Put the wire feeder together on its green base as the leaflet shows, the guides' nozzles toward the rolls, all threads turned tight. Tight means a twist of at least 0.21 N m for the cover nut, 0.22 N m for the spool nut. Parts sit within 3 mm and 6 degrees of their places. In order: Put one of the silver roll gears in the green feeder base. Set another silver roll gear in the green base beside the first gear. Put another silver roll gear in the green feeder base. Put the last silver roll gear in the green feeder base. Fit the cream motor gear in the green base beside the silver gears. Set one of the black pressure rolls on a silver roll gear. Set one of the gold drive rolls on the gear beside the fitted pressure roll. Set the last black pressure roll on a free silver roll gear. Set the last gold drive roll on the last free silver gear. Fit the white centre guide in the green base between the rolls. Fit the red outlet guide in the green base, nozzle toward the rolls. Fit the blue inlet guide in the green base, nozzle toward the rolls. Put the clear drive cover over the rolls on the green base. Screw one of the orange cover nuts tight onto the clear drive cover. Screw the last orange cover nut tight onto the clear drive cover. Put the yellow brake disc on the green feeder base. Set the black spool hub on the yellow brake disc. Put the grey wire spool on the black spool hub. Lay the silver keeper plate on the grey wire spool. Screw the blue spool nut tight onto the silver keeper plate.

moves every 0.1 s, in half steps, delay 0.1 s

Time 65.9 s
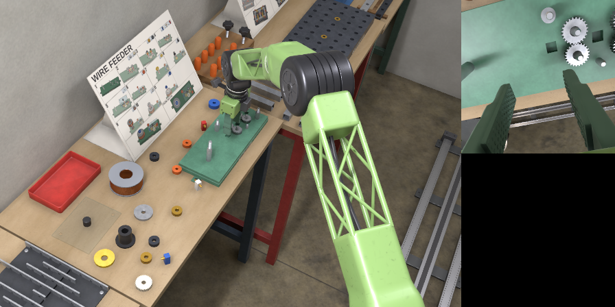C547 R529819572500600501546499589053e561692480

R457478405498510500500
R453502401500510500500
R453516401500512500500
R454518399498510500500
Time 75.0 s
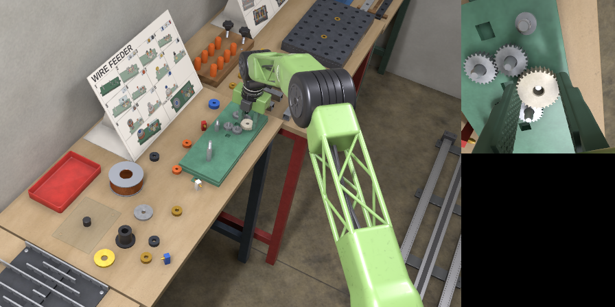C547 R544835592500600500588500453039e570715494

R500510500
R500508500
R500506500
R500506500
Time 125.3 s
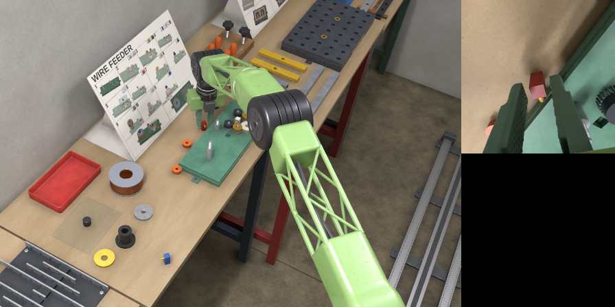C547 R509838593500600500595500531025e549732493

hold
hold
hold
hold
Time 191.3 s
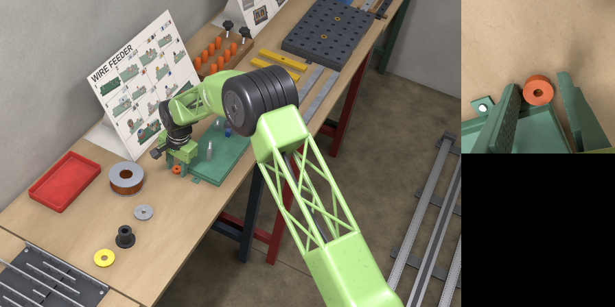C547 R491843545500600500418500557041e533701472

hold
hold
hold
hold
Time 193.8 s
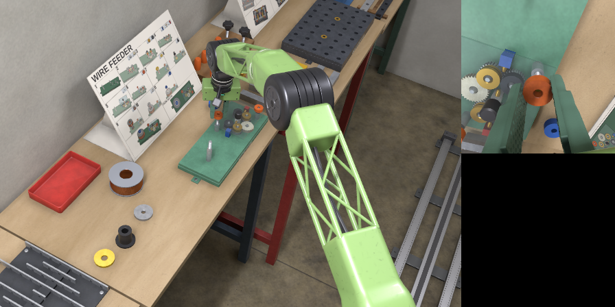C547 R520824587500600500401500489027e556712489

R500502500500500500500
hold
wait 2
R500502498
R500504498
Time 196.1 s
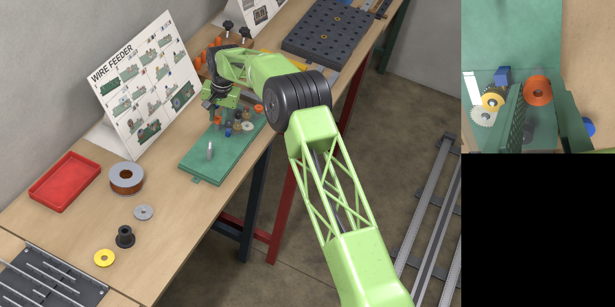C547 R520829587500600500406500534027e556714490

R502504500500582500500
R502504500500582500500
R500504500500582500500
R500504500500580500500
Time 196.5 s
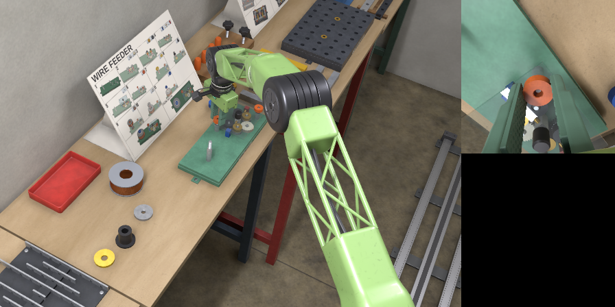C547 R520829587500600500443500582027e556714490

R502504500500580500500
R502504500500582500500
R502504500500582500500
R502504500500582500500
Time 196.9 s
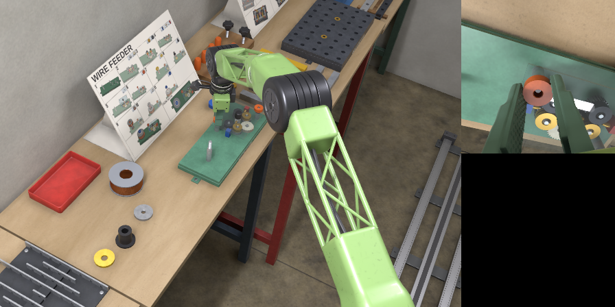C547 R520829587500600500501500600027e556714490

R502504498500582500500
R502504498500582500500
R500504498500580500500
R502504498500580500500
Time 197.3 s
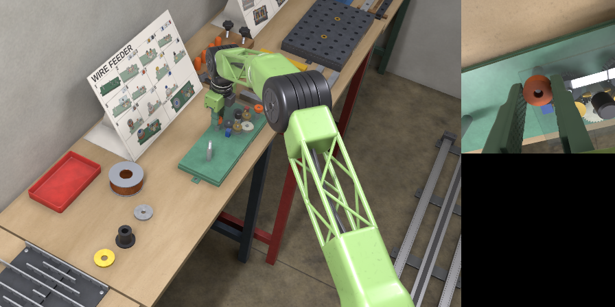C547 R520829587500600500559500581027e556714490

R502504498500582500500
R502504498500582500500
R500504498500582500500
R500504498500582500500
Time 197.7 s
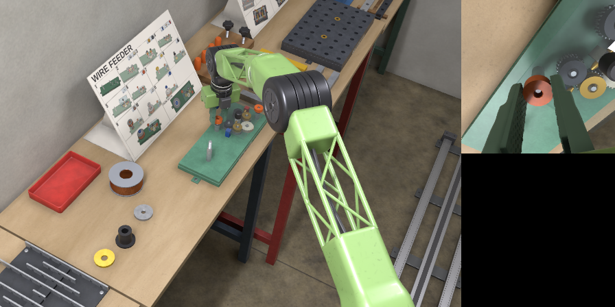C547 R520829587500600500594500533027e556714490

R500504498500582500500
R500504498500582500500
R500504498500580500500
R500504498500580500500
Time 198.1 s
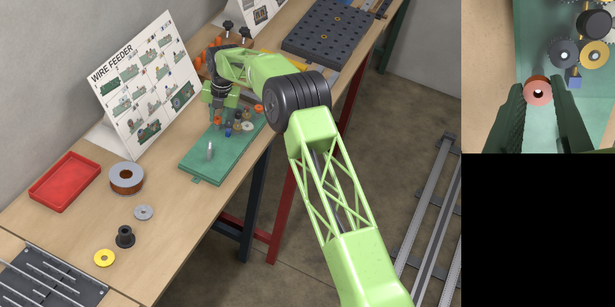C547 R520829587500600500596500472027e556715490

R500504498500582500500
R500504500500582500500
R500504500500582500500
R500504500502582500500
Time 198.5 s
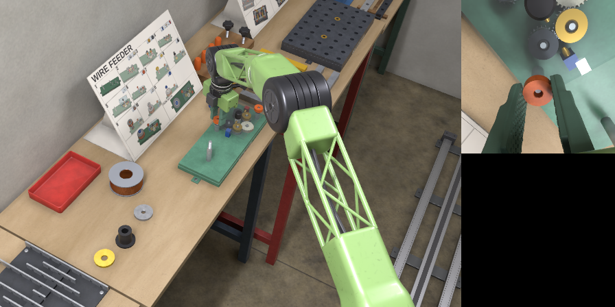C547 R520829587500600500563499422027e556715490

R500504500502582500500
R500504500500580500500
R500504500500580500500
R500504500502582500500
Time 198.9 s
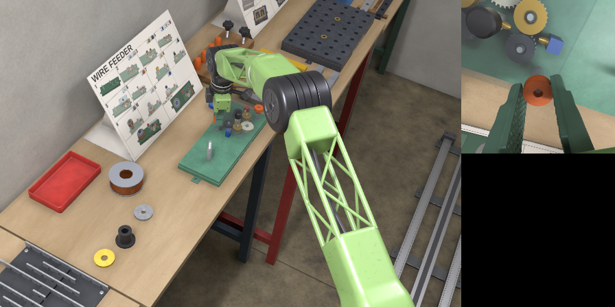C547 R520829587500600500506500400027e556715490

R500504500500582500500
R500504500500582500500
R500504500500580500500
R500504500500570500500
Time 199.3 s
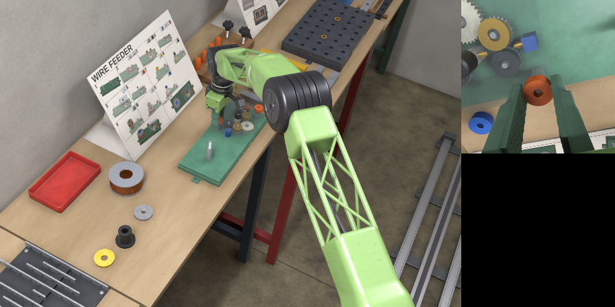C547 R520829587500600500447500415027e556715490

R500504500500558500510
R500504500500536500509
R500502500500510500500
R500498500500480500500
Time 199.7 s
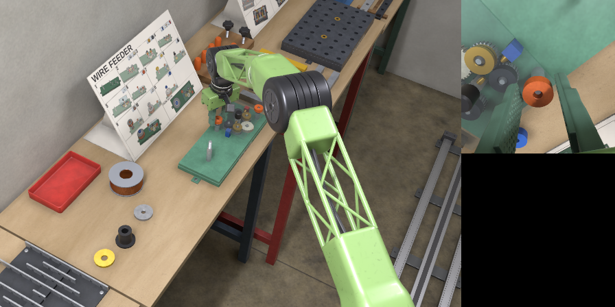C547 R520829587500600500417500444036e556715490

R500498500500456500500
R500500500500436500500
R500500500500424500500
R500500500500420500500
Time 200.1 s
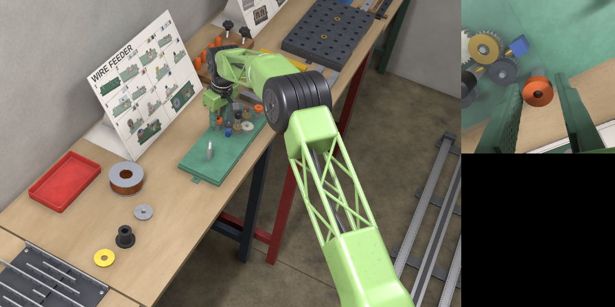C547 R520829587500600500437500422036e556715490

R500500500500420500500
R500500500500420500500
R500502500500420500500
R500500500500420500500
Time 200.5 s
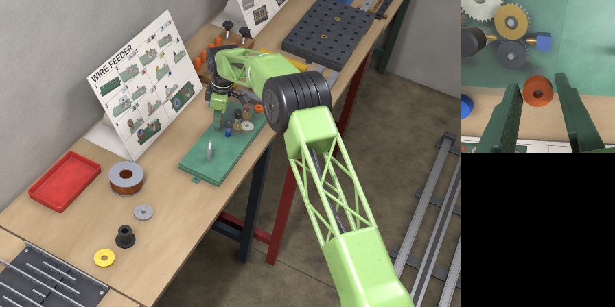C547 R520829587500600500493500400036e556715490

R500500500500420500500
R500500500500420500500
R500500500500420500500
R500500500500420500500
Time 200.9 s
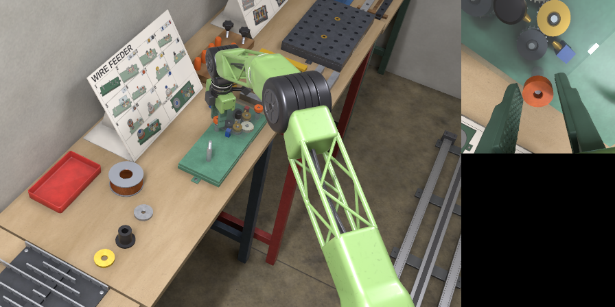C547 R520829587500600500552500414036e556715490

R500500498500420500500
R500500500500420500500
R500500500500420500500
R500500500500420500500
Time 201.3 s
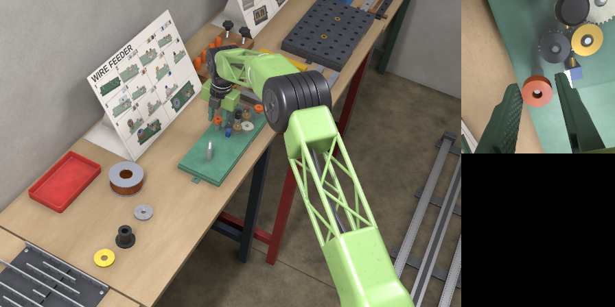C547 R520829587500600500592500460036e556715490

R500500500500420500500
R500500500500420500500
R500500500500420500500
R500500500500420500500
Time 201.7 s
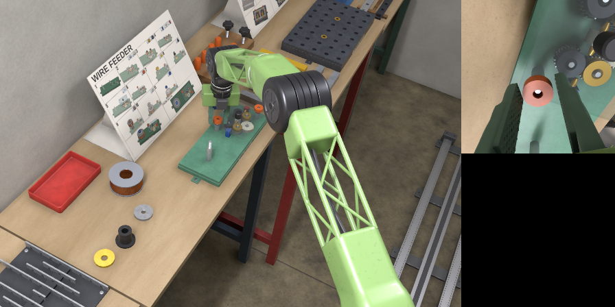C547 R520829587500600500598500520036e556714490

R502500500500418500500
R502500500500418500500
R500500500500420500500
R500500500500420500500
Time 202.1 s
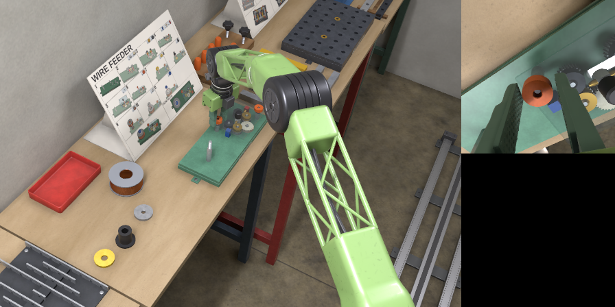C547 R520829587500600500568500573036e556714490

R500500500500420500500
R500500500500420500500
R500500502500420500500
R500500502500420500500
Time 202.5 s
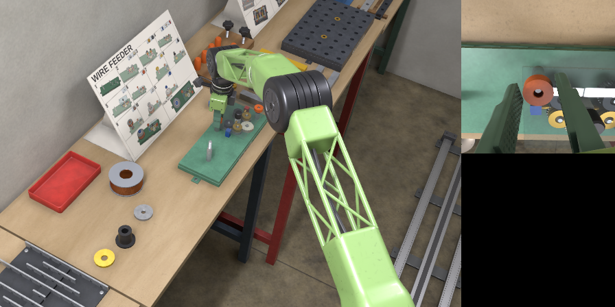C547 R520829587500600500513500599036e556714490

R500500500500420500500
R500500500500424500500
R500500500500434500500
R500500500500452500481
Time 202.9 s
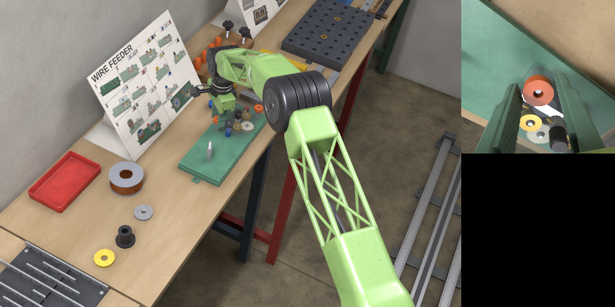C547 R520829587500600500455500589036e556715490

R500500500500476500500
hold
hold
hold
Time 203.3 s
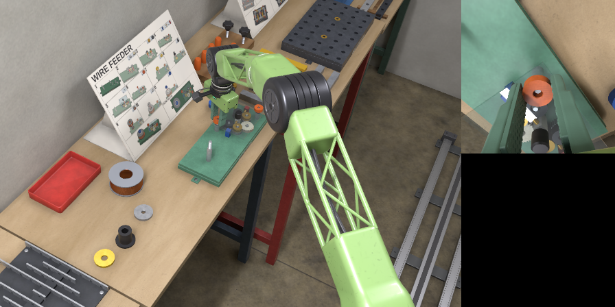C547 R520829587500600500436500577027e556715490

hold
R500500500500524500500
R500500500500550500500
R500500500500566500500
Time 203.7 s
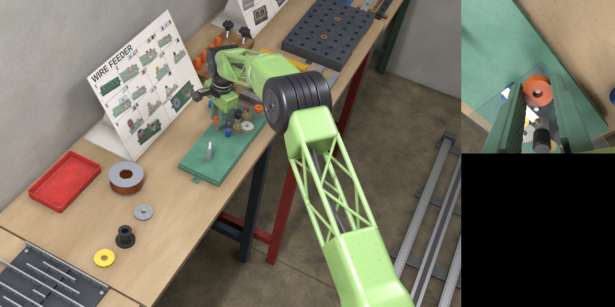C547 R520829587500600500442500581027e556715490

R500500500500574500500
R500500500500580500500
R500500500500580500500
R500500500500580500500
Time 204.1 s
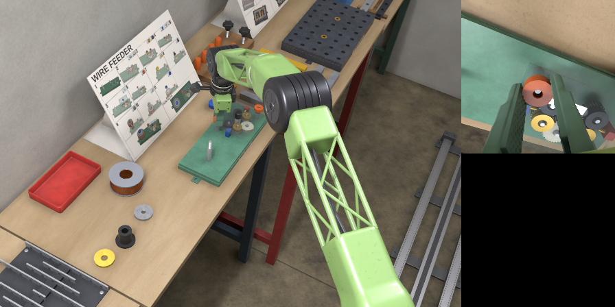C547 R520829587500600500493500600027e556715490

R500500500500582500500
R500500500500582500500
R500500500500580500500
R500500500500580500500
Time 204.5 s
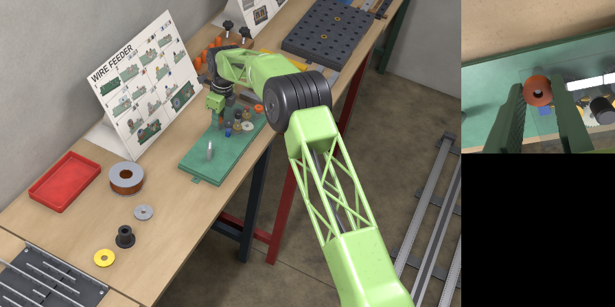C547 R520829587500600500552500585027e556715490

R500500500500580500500
R500500500500580500500
R500500500500580500500
R500500500500582500500
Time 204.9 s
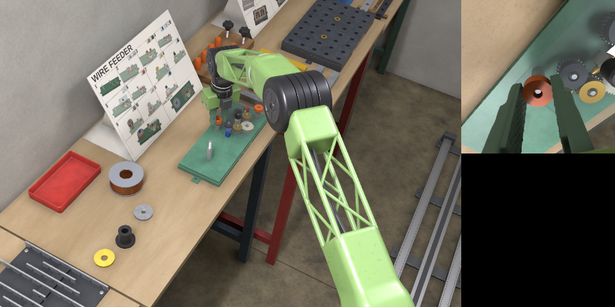C547 R520829587500600500592500540027e556714490

R500500500500582500500
R500500500500580500500
R500500500500580500500
R500500500500580500500
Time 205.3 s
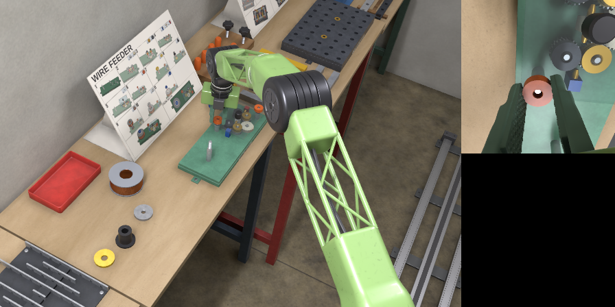C547 R520829587500600500598500479027e556714490

R500500500500580500500
R500500500500582500500
R500500500500582500500
R500500500500580500500
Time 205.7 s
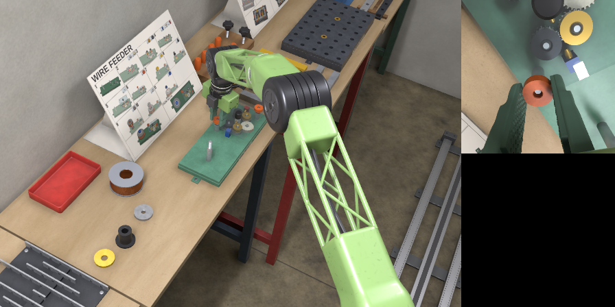C547 R520829587500600500568500426027e556714490

R500500500500580500500
R500500500500580500500
R502500500500580500500
R502500500500580500500
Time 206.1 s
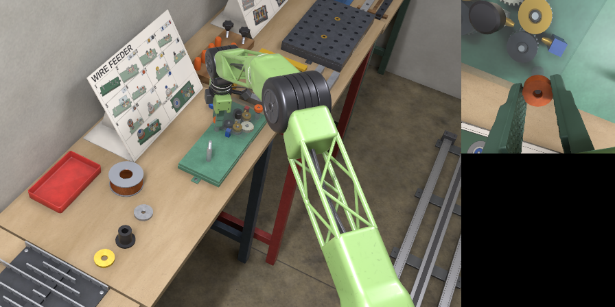C547 R520829587500600500513500401027e555715490

R500500500500582500500
R500500500500582500500
R500500500500580500500
R502500500500576500500
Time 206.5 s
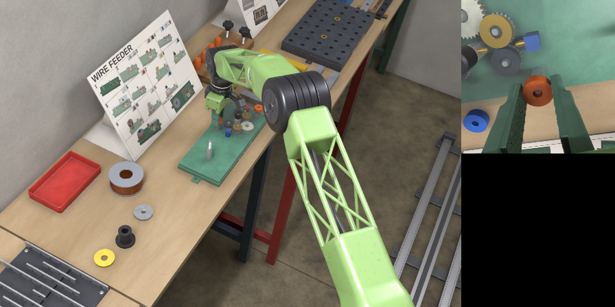C547 R520829587500600500453500412027e555715490

R502500500500566500500
R500500500500546500510
R500500500500520500509
R500500498500494500500
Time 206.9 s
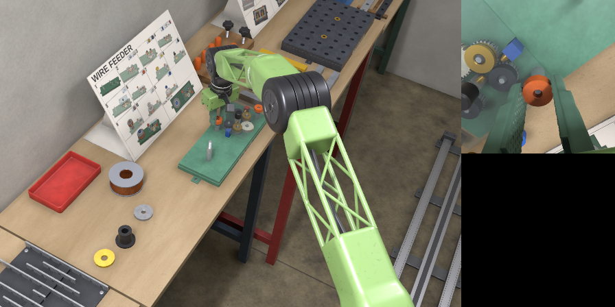C547 R520829587500600500417500444030e556715490

R500500498500468500500
R500500500500446500500
R500500502500430500500
R500500500500422500500
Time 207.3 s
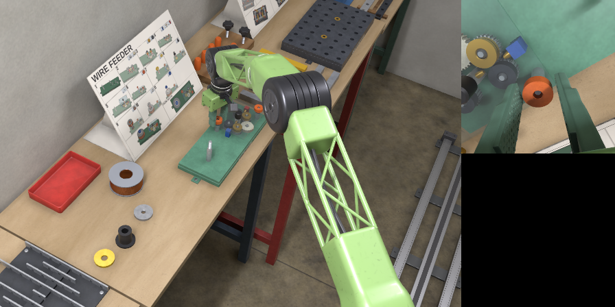C547 R520829587500600500431500428036e556715490

R500500500500420500500
R500500500500420500500
R500500500500420500500
R500500498500420500500
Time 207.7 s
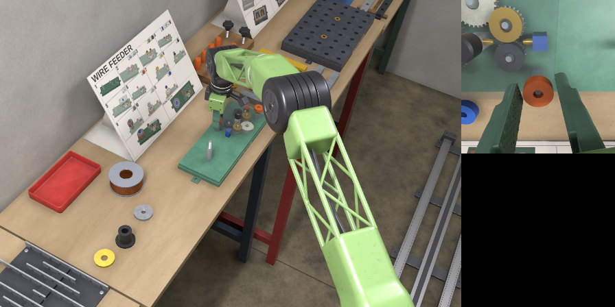C547 R520830587500600500484500401036e556715490

R500500500500420500500
R500500500500418500500
R500500500500418500500
R500498500500420500500
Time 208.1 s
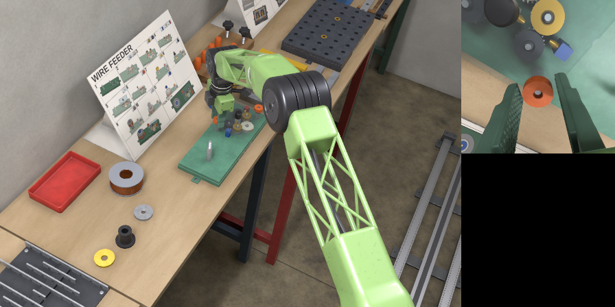C547 R520830587500600500544500410036e556715490

R500500500498420500500
R500500500498420500500
R500500500500420500500
R500500498500420500500
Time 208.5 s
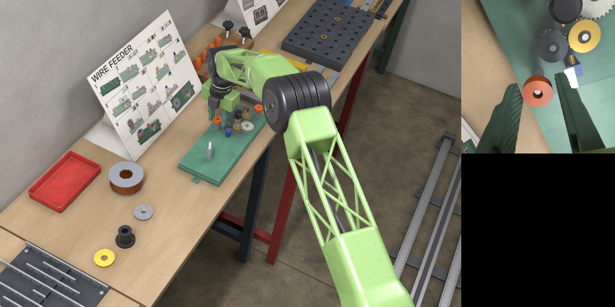C547 R520830587500600500588500452036e556715490

R500500500500420500500
R500502502500420500500
R502500500500420500500
R500500500500420500500
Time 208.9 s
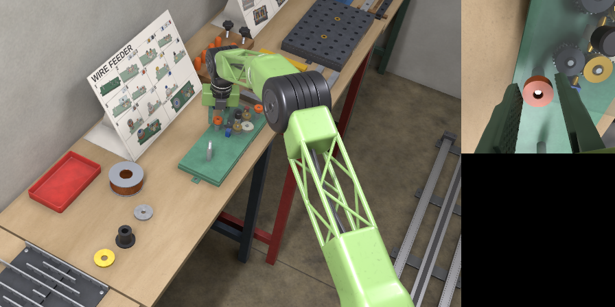C547 R520830587500600500599500512036e556715490

R500500500500420500500
R500500500500420500500
R500498500500420500500
R500500500500420500500
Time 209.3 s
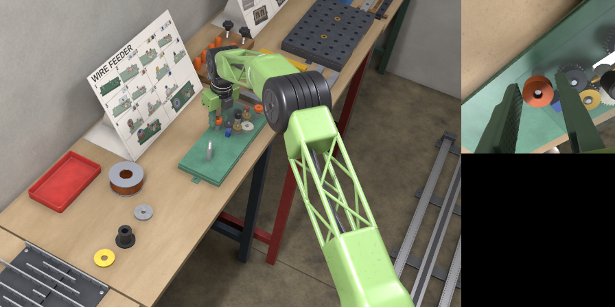C547 R520830587500600500574500567036e556715490

R500500500500420500500
R500500500500420500500
R500500500500420500500
R500500500500420500500
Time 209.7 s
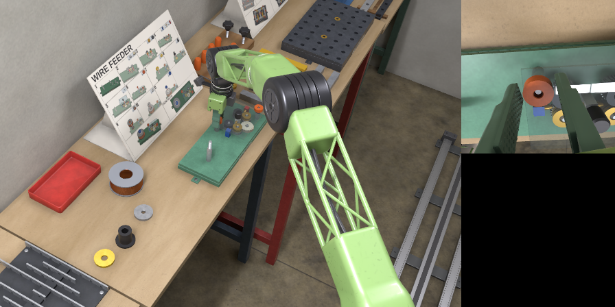C547 R520829587500600500522500598036e556715490

R500500502500420500500
R500500502500420500500
R500500500500428500500
R500500500500440500481
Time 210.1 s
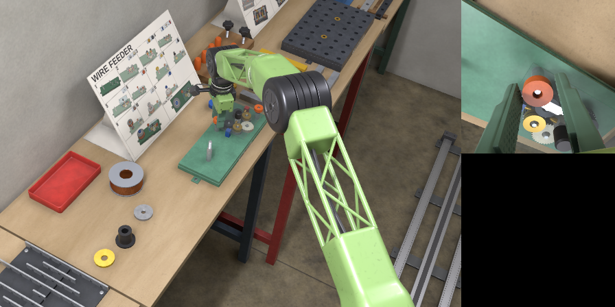C547 R520830587500600500462500592036e556715490

R500500500500464500500
hold
hold
R500500500500524500500
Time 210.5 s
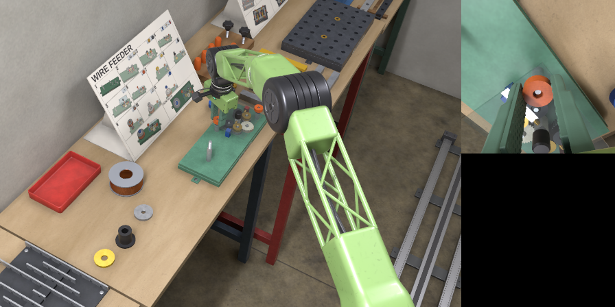C547 R520830587500600500437500578027e556715490

R500500500500548500500
R500500500500566500500
R500500500500576500500
R500500500500580500500
